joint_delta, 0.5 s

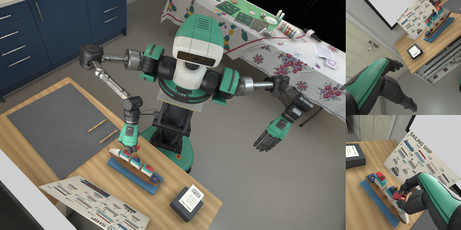R joints 124 58 -104 121 81 -68 63, 478 -136 248, -8 10 -99, 99 9 -7, 12, tips 15 32 124, 24 59 125, 6 60 125, -10 43 56, -22 42 51. L joints 92 118 -50 120 124 -84 -18, 297 411 364, 0 0 -100, -87 49 1, 96, tips 15 12 123, 21 -106 124, 4 -106 125, -13 -107 122, -28 -104 102. Torso joints 245. Base. Camera 894 -8 1146, -59 -1 -81, -25 95 17

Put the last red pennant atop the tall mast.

R479508515525411519761488t502514496i499493498m499494498r500499500l501499501 L500500500499500500500500 B500500500
